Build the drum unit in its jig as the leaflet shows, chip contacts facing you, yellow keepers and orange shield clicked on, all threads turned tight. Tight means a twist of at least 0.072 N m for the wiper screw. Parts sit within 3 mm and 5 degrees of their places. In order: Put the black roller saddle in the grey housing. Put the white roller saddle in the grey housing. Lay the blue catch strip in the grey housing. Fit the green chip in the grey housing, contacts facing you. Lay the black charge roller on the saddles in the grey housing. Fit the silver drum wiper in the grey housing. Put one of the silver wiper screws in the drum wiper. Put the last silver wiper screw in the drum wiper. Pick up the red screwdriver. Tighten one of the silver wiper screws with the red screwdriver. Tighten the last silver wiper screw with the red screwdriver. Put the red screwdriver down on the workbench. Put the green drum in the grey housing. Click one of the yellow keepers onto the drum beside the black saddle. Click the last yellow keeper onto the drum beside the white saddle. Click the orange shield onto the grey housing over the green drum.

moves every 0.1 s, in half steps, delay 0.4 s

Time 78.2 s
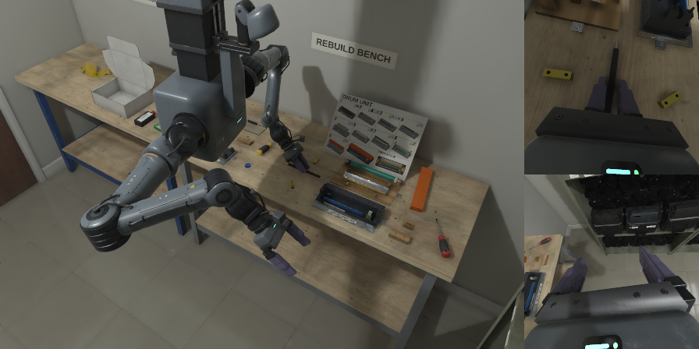C543 R526731411570564468458500409094e408695409 L550832614559571461445500417024e517718678

hold
L500500500
hold
hold
hold
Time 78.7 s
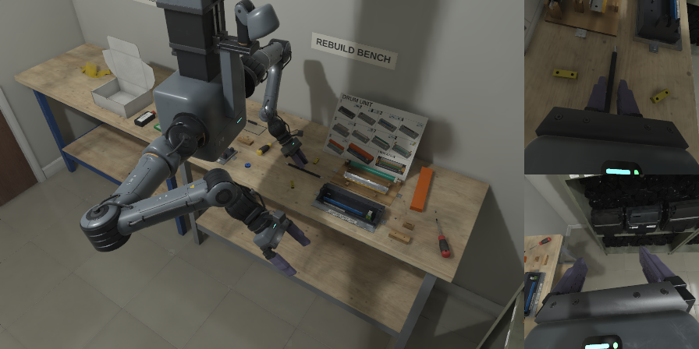C543 R526731411570564468458500409094e408695409 L549827615559571461445500417024e518714678

L508516494
L514530490
L511530491
L503524497
L500514500
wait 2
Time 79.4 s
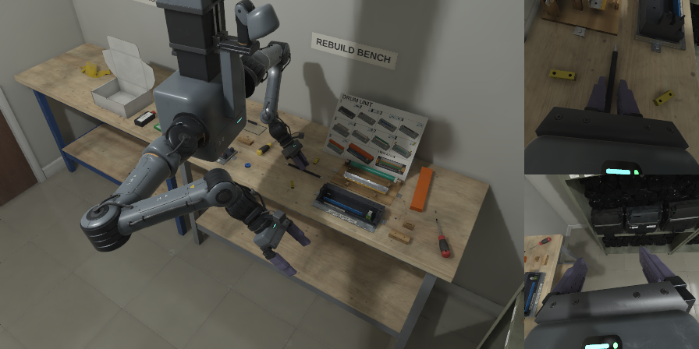C543 R526731411570564468458500409094e408695409 L550832614559570460445500417024e517718678

hold
L499500502500500500476
hold
hold
hold
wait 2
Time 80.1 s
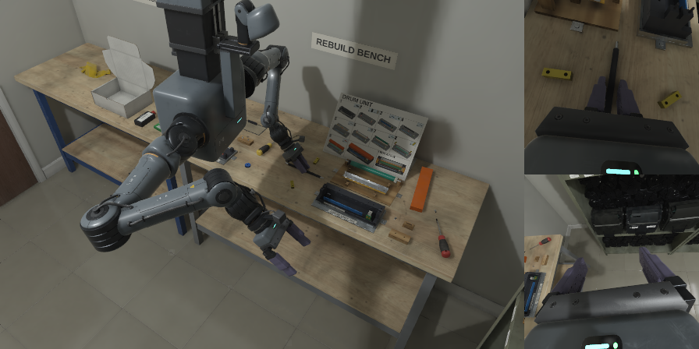C543 R526731411570564468458500409094e408695409 L551834614559571461445500417024e516720678

L500498500
L500494500
L500488500
hold
hold
hold
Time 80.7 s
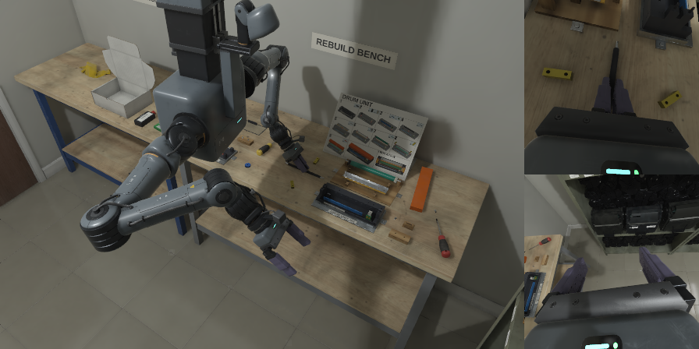C543 R526731411570564468458500409094e408695409 L551834614559571461445500417011e516719678

hold
L500504500
L500508500
L500510500
L500510500
hold
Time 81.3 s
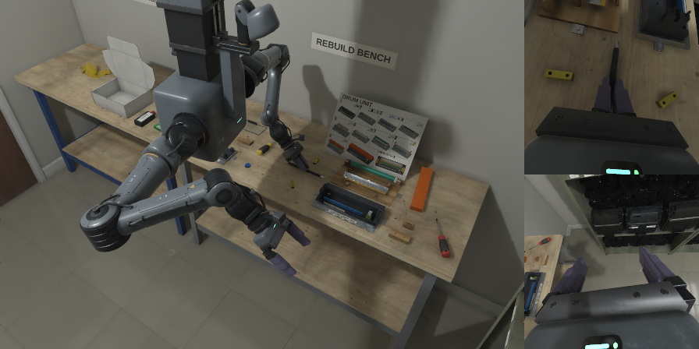C543 R526731411570564468458500409094e408695409 L551833614559571461445500417011e516719678

L500500500
hold
hold
hold
hold
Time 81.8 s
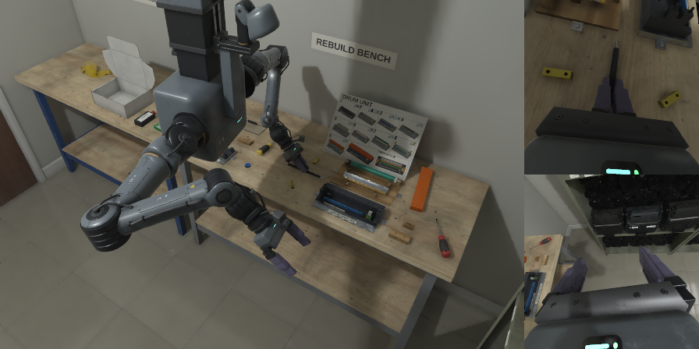C543 R526731412570564468458500409094e408695409 L551834614559570460445500417011e516720678

hold
L500500500502500501513
hold
hold
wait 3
L500490500
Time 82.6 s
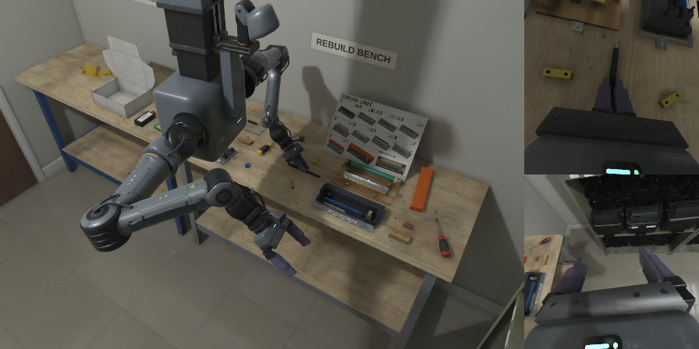C543 R526731411570564468458500409094e408695409 L551834614559571461445500417022e516720678

L497470501498500499500
L494464504
L489474507500500500500
L487488506
hold
hold
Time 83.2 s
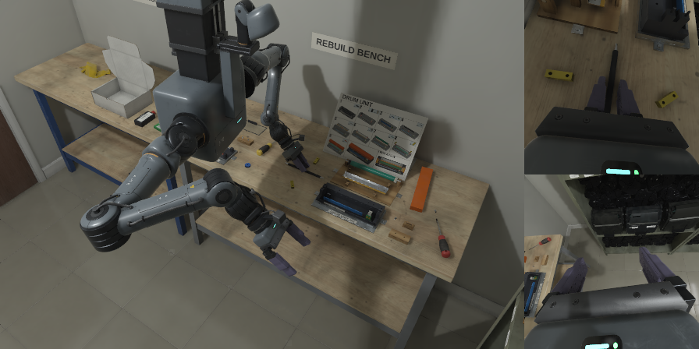C543 R526731411570564468459500409094e408695409 L550830614559570460445500417024e518715678

L500500500
hold
hold
hold
L508514494
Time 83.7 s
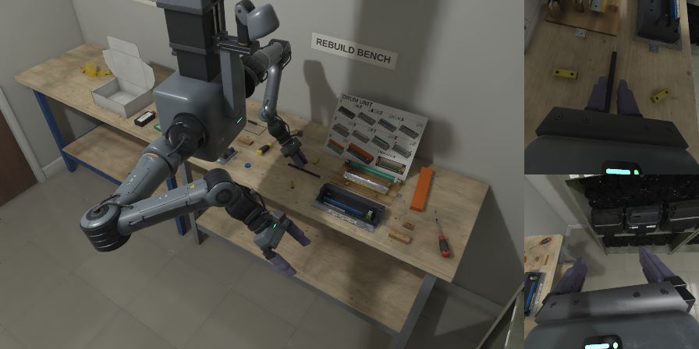C543 R526731411570564468458500409094e408695409 L548827615559571461445500417024e518714679

L516528491
L511530491
L503526497
L499516502
hold
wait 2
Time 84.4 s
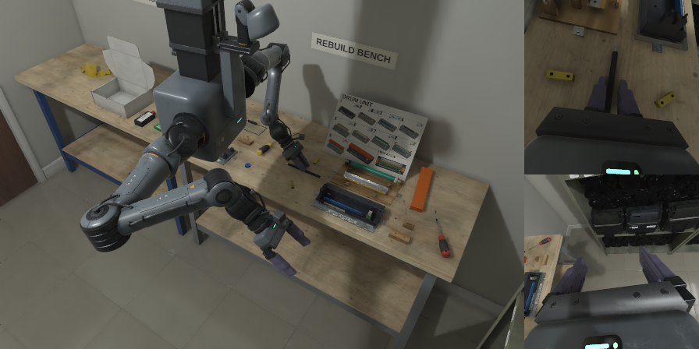C543 R526731411570564468458500409094e408695409 L551832614559571461445500417024e517718678

L500500500500500500476
hold
hold
hold
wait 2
L500498500
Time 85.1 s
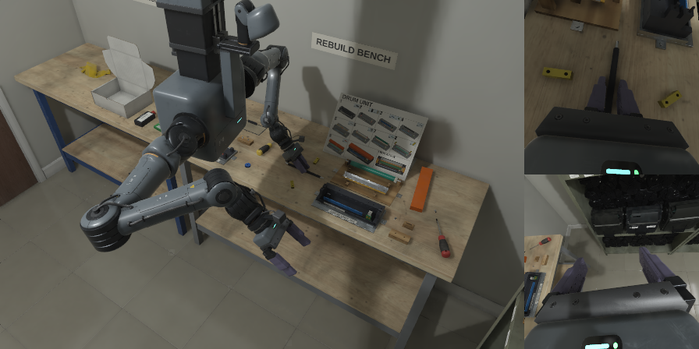C543 R526731411570564468458500409094e408695409 L551834614559571461445500417023e516720678

L500492500
L500488500
L500492500
hold
hold
L500502500
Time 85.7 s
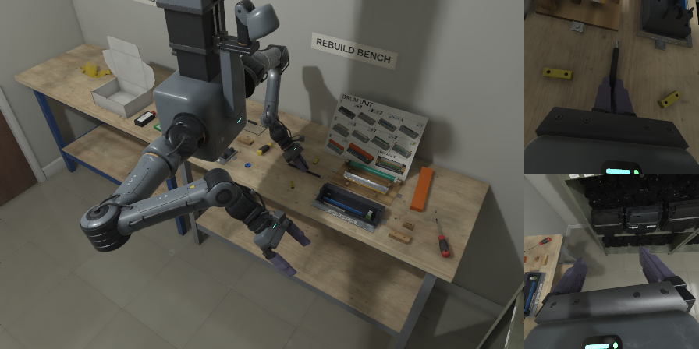C543 R526731411570564468458500409094e408695409 L551833614559571461445500417011e516719678

L499506502
L500510500
L500512500
L500508500
L500500500
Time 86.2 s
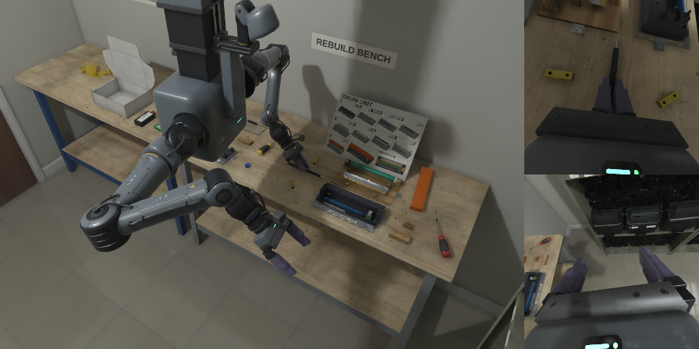C543 R526731411570564468458500409094e408695409 L550833614559571461445500417011e516719678

hold
hold
hold
hold
hold
L500468500
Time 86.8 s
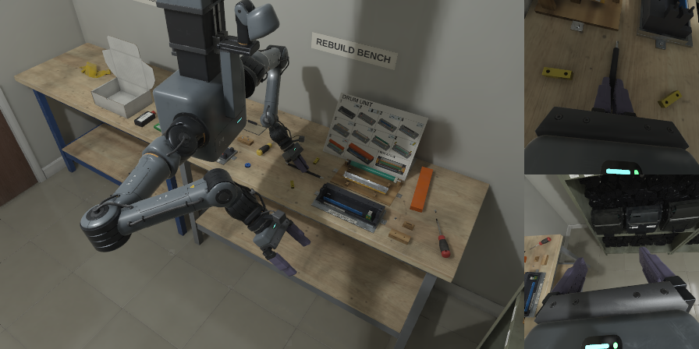C543 R526731411570564468458500409094e408695409 L550834614559570461445500417011e516720678

L501436498
L506416494
L515412480
L535434453
L551466429
L558486414
L561496413
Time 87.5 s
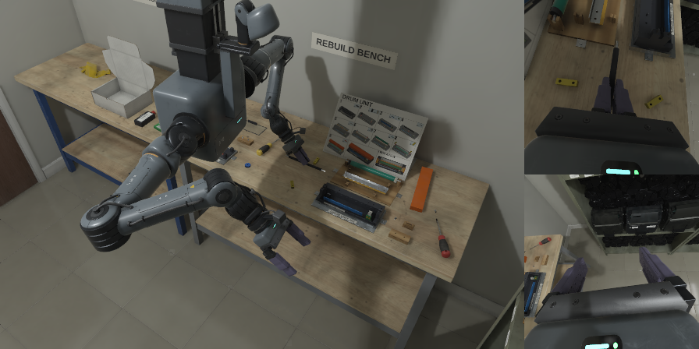C543 R526731412570564468459500409094e408695409 L551820613559571461445500417011e521709678

L560500415
L560500415
L560500415
L560498415
L560498415
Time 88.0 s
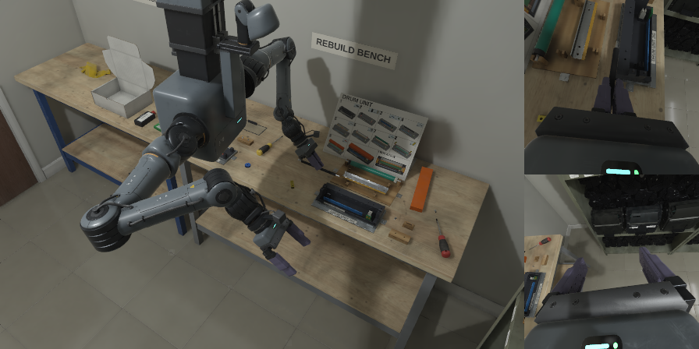C543 R526731412570564468458500409094e408695409 L567813589559570461445500417011e523715676

L559500417
L559504418
L553510423
L538526443
L521542469
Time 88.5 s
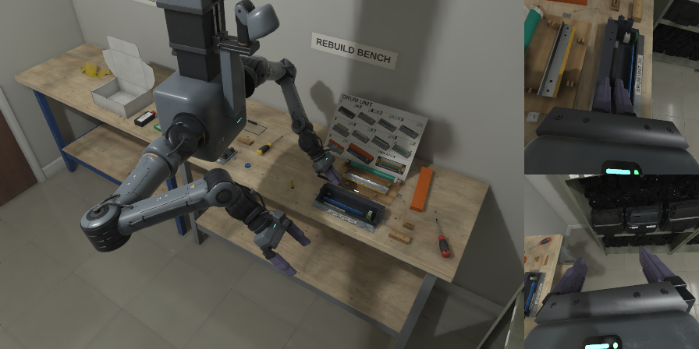C543 R526731411570564468458500409094e408695409 L584813565559571461445500417011e524739665

L508542490
L503530499
L499516502
hold
hold
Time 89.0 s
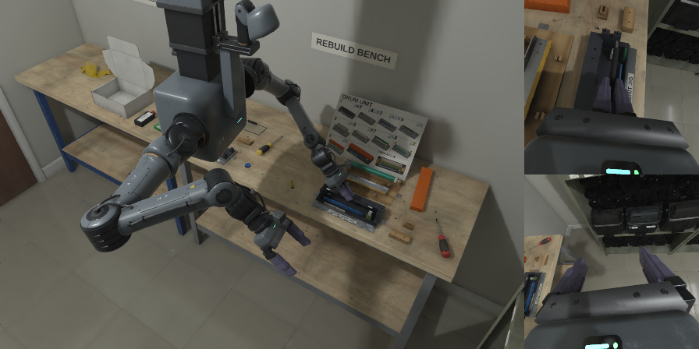C543 R526731411570564468458500409094e408695409 L593821552559571461445500417011e527752652

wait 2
L500502500
L503506499
L503508497
L503508497
L500510500
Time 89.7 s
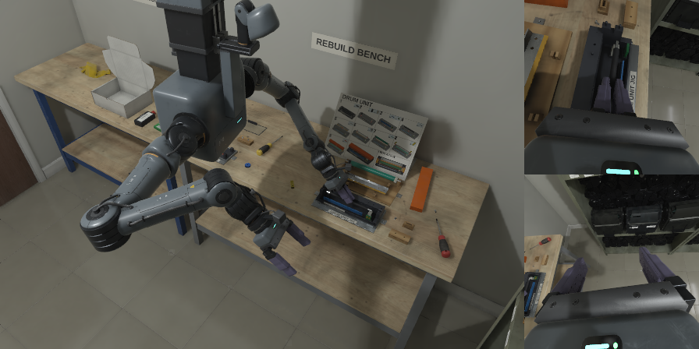C543 R526731411570564468458500409094e408695409 L593823552559571461445500417011e527753652

L500512500
L500508500
L500502500502500501500
L499500502
hold
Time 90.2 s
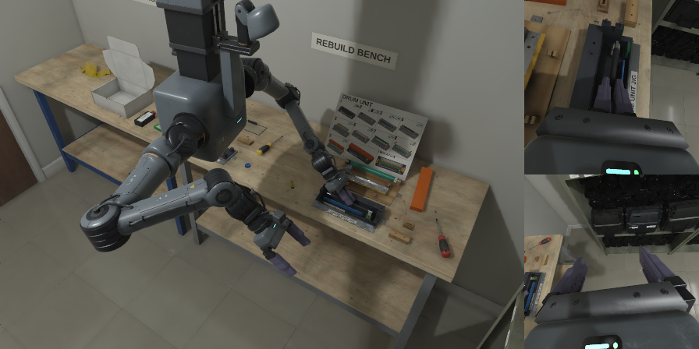C543 R526731411570564468458500409094e408695409 L593825551559571461444500417011e526754650

hold
L500502500499500502510
L500502500500498500505
hold
hold
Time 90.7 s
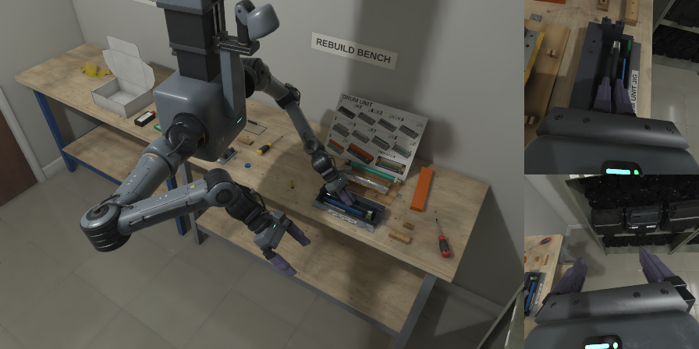C543 R526731411570564468458500409094e408695409 L593826551559571461444500417011e527754650

hold
hold
L500494500
L500464500500502500500
L504438506
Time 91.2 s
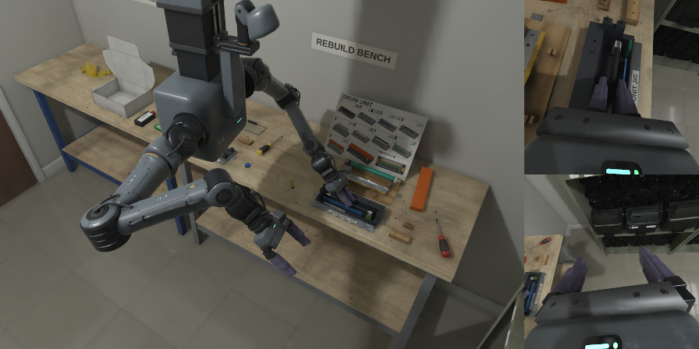C543 R526731411570564468458500409094e408695409 L593826551559571461445500416016e526755650

L521446537
L537468565
L545488580
L548500583
L546504583
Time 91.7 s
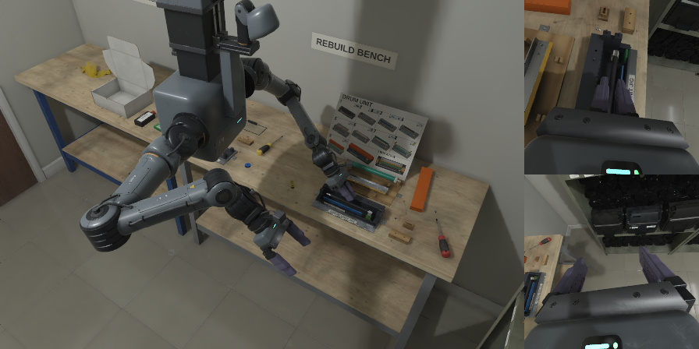C543 R526731411570564468459500409094e408695409 L595816555559571461444501417016e528749655

L546504585
L546504583
L542508575
L533518559498500499500
L522526541
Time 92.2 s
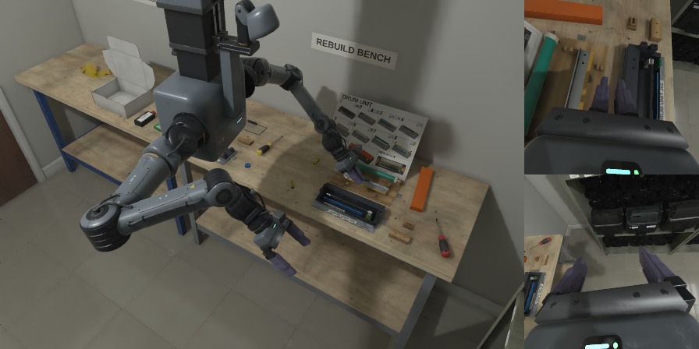C543 R526731411570564468459500409094e408694409 L608815577559571461444500417016e529735664

L510528520
L503524505
L501514498
hold
hold
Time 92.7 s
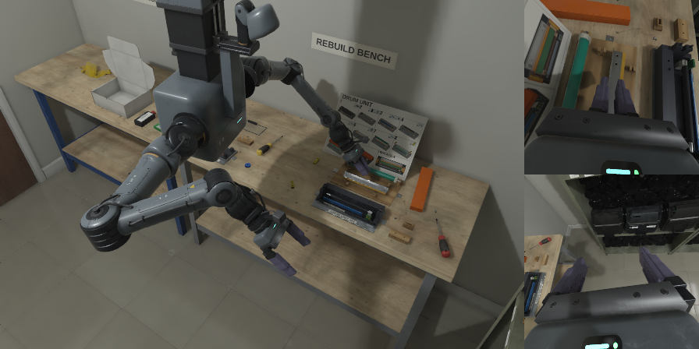C543 R526731412570564468458500409094e408695409 L616820591559570460444500417016e529732666

hold
hold
L508514496
L513526492
L509528491
L503522497
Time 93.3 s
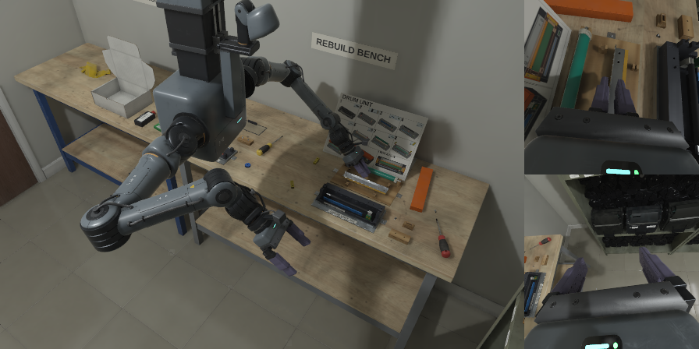C543 R526731411570564468458500409094e408695409 L617822591559570460444500417016e529734665

L500512500
hold
hold
hold
L499500502500498500484
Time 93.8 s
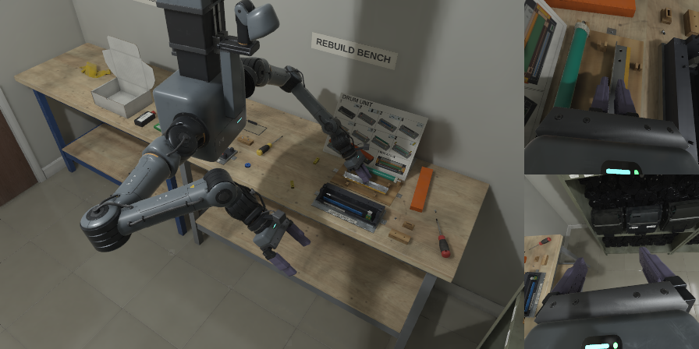C543 R526731411570564468458500409094e408695409 L619828590559570460444500417016e529739662

hold
hold
L502500501
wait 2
L499486496
L494460492500502500500
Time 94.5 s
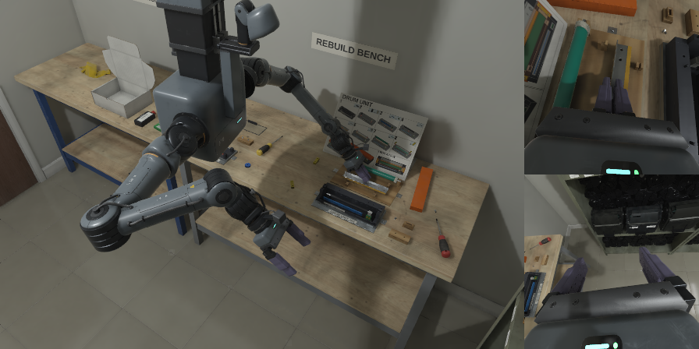C543 R526731411570564468458500409094e408695409 L618828590559570461445500416002e529740662

L484450473
L463462441
L449478418
L446486415
L455488426
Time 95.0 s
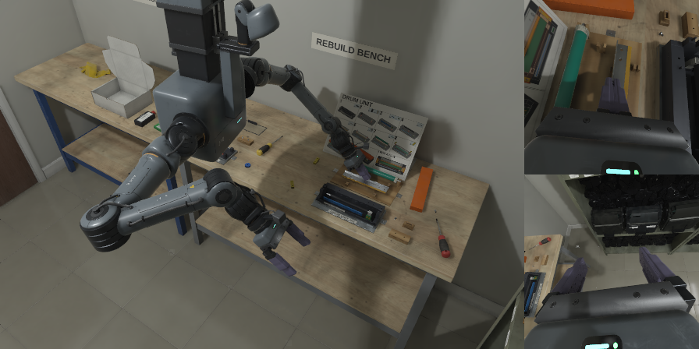C543 R526731411570564468458500409094e408695409 L617823589559570460444500417002e530736664

L461494439
L471502454500500500500
L485510476
L493512489
hold
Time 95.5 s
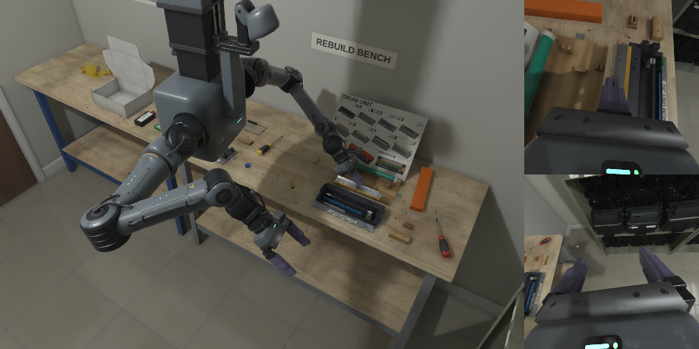C543 R526731411570564468458500409094e408695409 L604817569559570460444500417002e529742660

hold
hold
hold
hold
L500502500
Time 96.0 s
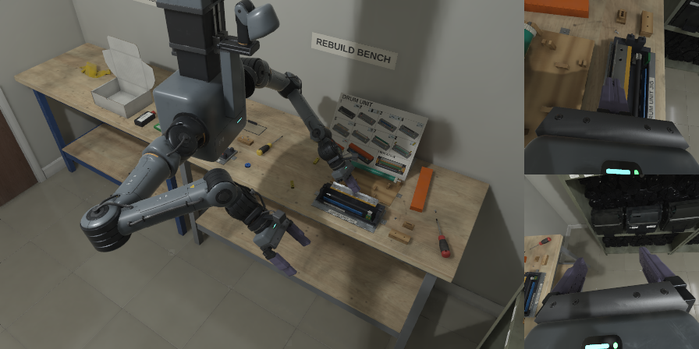C543 R526731411570564468458500409094e408695409 L601820563559570461444500417002e528745658

L500504500
L500508500
L499508502
L499508502
L500508500
L500508500
L500506500
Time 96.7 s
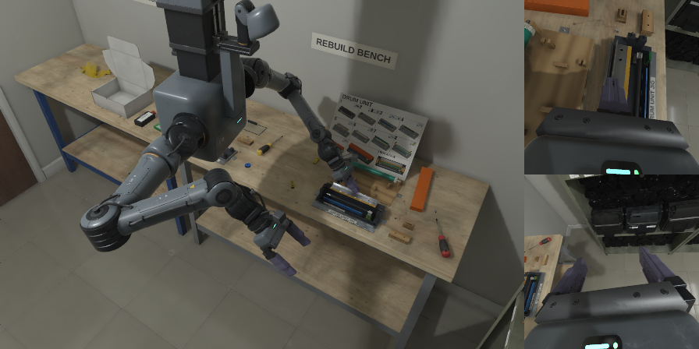C543 R526731411570564468458500409094e408695409 L601821564559570460444500417002e528746658

L500504500
L500500500
hold
hold
R469518485500498506460 L500500500500500500517
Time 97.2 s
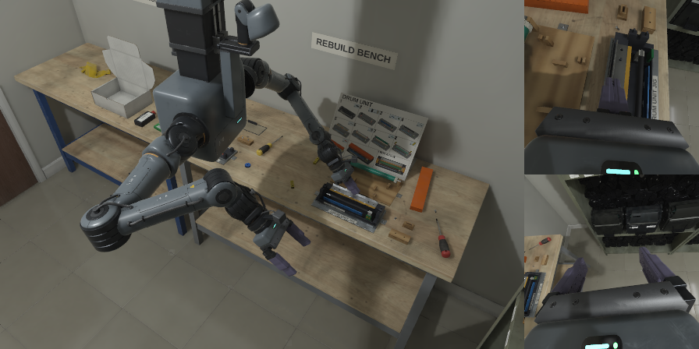C543 R526731411570564468458500409094e408695409 L601823564559570460444500417002e528746657

R439538469503494511460 L502494501
R420548461503492516460 L499464504
R417548458503492516500 L502428507500498500500
R417550458505492516500 L507408517501496498500
R415550457505492516460 L503404522499496497500
R415550457503492516460e467470535 L503400524499494497500
R415550459503492518466e476478528 L504400525499494497500
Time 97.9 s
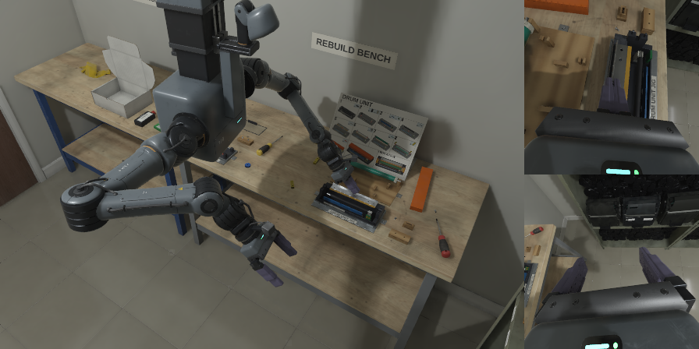C543 R512740405565571472463498407093e392677419 L601817564559570460445500417006e529742660

R415550457503492518500 L507400523499496497500
R415550459503494518500 L505400523499494497500
R415550459503494518500 L505398523498494499500
R417550458503492518500 L504400525498494499500
R417550458504492518500 L506400525499494497500
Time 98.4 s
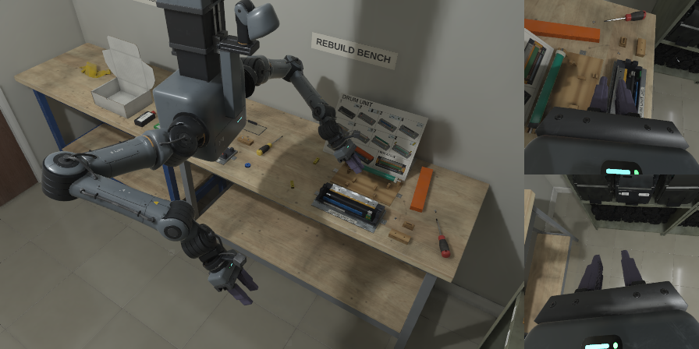C543 R488754393555581480471496405023e384668429 L602789570563568463449500414019e532723669

R415550457504492518500 L505400523501496498500
R415550457503492516500 L505400523501496498500
R415548457503492516500 L505402523499494497500
R415548459503492518500 L503410522498494499500
R415548457503494518500 L504420518498496499500
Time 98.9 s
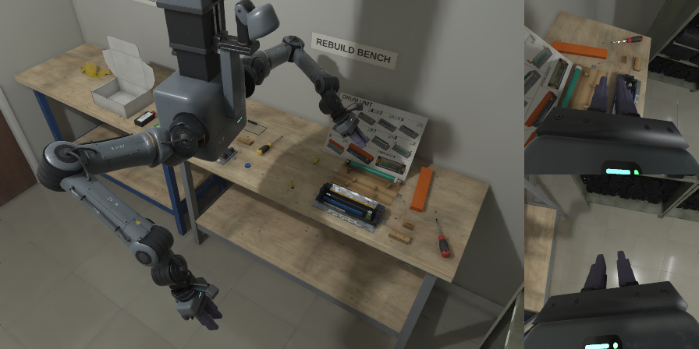C543 R464768382541590487479495402023e385665430 L603761577566566465454500411019e532704673

R415550457503494518500e518520478 L506436515
R415548459503492518500e518526477 L503454511501498498500
R415548459503492518500 L500476506
R415548457503492518500
R415548457503492518500
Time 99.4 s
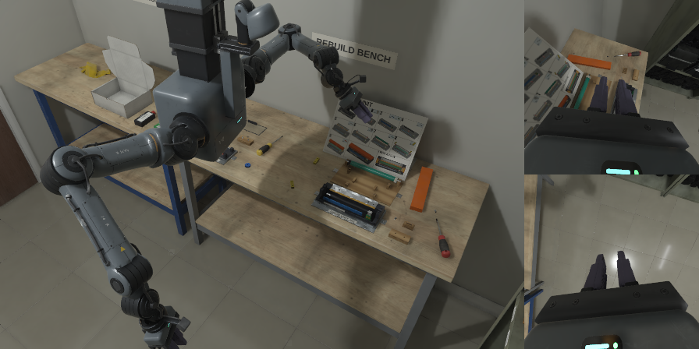C543 R443780372529595492486496401023e388666426 L605738583569565467457500410019e530695675

R417546458503494518500
R421544459503494516500
R428540463501494515500
R439534469500494513500
R453526476501496509500
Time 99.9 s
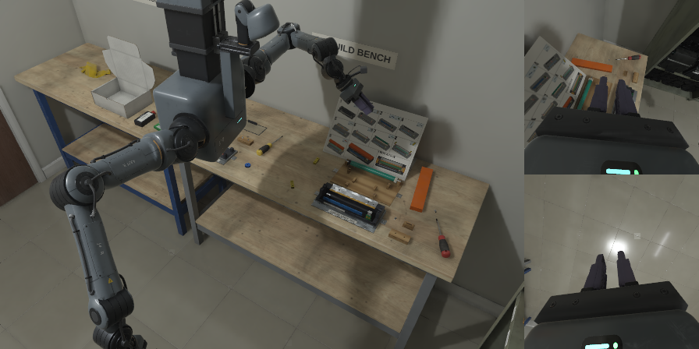C543 R419794360513599497494498400023e394674419 L605732584570564468458500409019e530695675

R475514487501498504500
hold
R500500500499500502500
hold
hold
